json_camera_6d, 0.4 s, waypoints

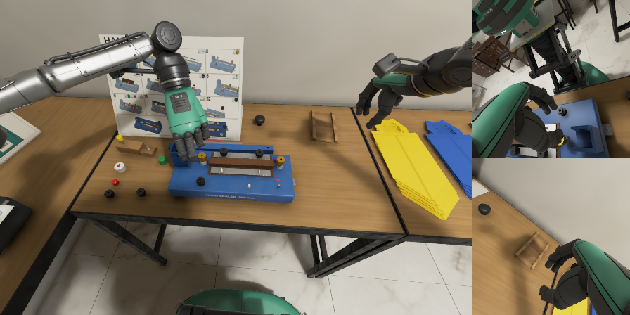R 315 -98 481, 1 61 79, 5 -79 61, 31, tips 15 24 124, 23 69 125, 6 70 125, -10 40 66, -21 39 60. L -115 -21 475, 2 61 79, -32 -75 58, 33, tips 14 -23 124, 24 -71 125, 6 -71 125, -10 -40 66, -21 -40 59. Base. Head 4 43. Camera 496, -1 -62 -79
{"right": {"position": [0.315, -0.098, 0.481], "rotation": [-0.998, -0.037, 0.041, 0.055, -0.789, 0.612], "gripper": 0.031, "thumb": [0.015, 0.024, 0.124], "index": [0.023, 0.069, 0.125], "middle": [0.006, 0.070, 0.125], "ring": [-0.010, 0.040, 0.066], "little": [-0.021, 0.039, 0.060]}, "left": {"position": [-0.115, -0.021, 0.475], "rotation": [-0.949, 0.261, -0.180, -0.316, -0.750, 0.581], "gripper": 0.033, "thumb": [0.014, -0.023, 0.124], "index": [0.024, -0.071, 0.125], "middle": [0.006, -0.071, 0.125], "ring": [-0.010, -0.040, 0.066], "little": [-0.021, -0.040, 0.059]}, "base": [0.000, 0.000, 0.000], "head": [0.077, 0.746]}

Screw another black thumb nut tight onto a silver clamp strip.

{"right": {"position": [0.315, -0.098, 0.481], "rotation": [-0.998, -0.037, 0.041, 0.055, -0.789, 0.612], "gripper": 0.031, "thumb": [0.015, 0.023, 0.124], "index": [0.023, 0.070, 0.125], "middle": [0.006, 0.070, 0.125], "ring": [-0.010, 0.040, 0.066], "little": [-0.021, 0.039, 0.060]}, "left": {"position": [-0.264, 0.008, 0.456], "rotation": [-0.877, 0.387, -0.284, -0.480, -0.688, 0.544], "gripper": 0.033, "thumb": [0.015, -0.023, 0.124], "index": [0.024, -0.071, 0.125], "middle": [0.006, -0.072, 0.124], "ring": [-0.010, -0.041, 0.066], "little": [-0.021, -0.039, 0.059]}, "base": [0.000, 0.000, 0.000], "head": [0.077, 0.745]}
